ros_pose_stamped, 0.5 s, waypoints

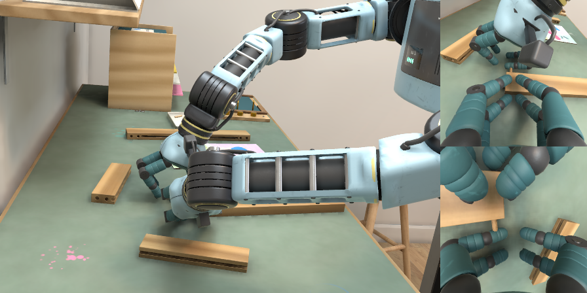R 600 17 -2, 36 0 -93, 92 15 36, 15, tips 19 -15 108, 19 16 109, -19 16 109, -19 -16 109. L 556 102 29, 4 -84 -55, -98 -14 14, 4, tips 19 10 131, 19 -10 131, -19 -10 131, -19 10 131. Base. Camera 645 887 396, -16 -94 -31, -99 13 10
right_pose: {position: {x: 0.5998, y: 0.0171, z: -0.0018}, orientation: {x: 0.642, y: 0.744, z: 0.121, w: 0.141}}
right_gripper: {position: 0.0148}
right_thumb: {thumb_x: 0.0185, thumb_y: -0.0151, thumb_z: 0.1083}
right_index: {index_x: 0.0186, index_y: 0.0159, index_z: 0.1089}
right_middle: {middle_x: -0.0186, middle_y: 0.0161, middle_z: 0.1090}
right_ring: {ring_x: -0.0186, ring_y: -0.0158, ring_z: 0.1091}
left_pose: {position: {x: 0.5561, y: 0.1017, z: 0.0287}, orientation: {x: 0.685, y: -0.552, z: 0.315, w: 0.356}}
left_gripper: {position: 0.0042}
left_thumb: {thumb_x: 0.0187, thumb_y: 0.0103, thumb_z: 0.1310}
left_index: {index_x: 0.0186, index_y: -0.0102, index_z: 0.1312}
left_middle: {middle_x: -0.0186, middle_y: -0.0101, middle_z: 0.1306}
left_ring: {ring_x: -0.0186, ring_y: 0.0102, ring_z: 0.1307}
base: {forward: 0.0000, left: 0.0000, turn_left: 0.000}

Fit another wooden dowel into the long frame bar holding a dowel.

right_pose: {position: {x: 0.5976, y: 0.0284, z: -0.0034}, orientation: {x: 0.644, y: 0.742, z: 0.120, w: 0.141}}
right_gripper: {position: 0.0168}
right_thumb: {thumb_x: 0.0185, thumb_y: -0.0171, thumb_z: 0.1103}
right_index: {index_x: 0.0186, index_y: 0.0159, index_z: 0.1091}
right_middle: {middle_x: -0.0186, middle_y: 0.0157, middle_z: 0.1088}
right_ring: {ring_x: -0.0186, ring_y: -0.0159, ring_z: 0.1090}
left_pose: {position: {x: 0.5566, y: 0.0950, z: 0.0288}, orientation: {x: 0.683, y: -0.551, z: 0.318, w: 0.358}}
left_gripper: {position: 0.0043}
left_thumb: {thumb_x: 0.0187, thumb_y: 0.0101, thumb_z: 0.1312}
left_index: {index_x: 0.0186, index_y: -0.0101, index_z: 0.1317}
left_middle: {middle_x: -0.0186, middle_y: -0.0135, middle_z: 0.1318}
left_ring: {ring_x: -0.0186, ring_y: 0.0103, ring_z: 0.1317}
base: {forward: 0.0000, left: -0.0001, turn_left: 0.001}
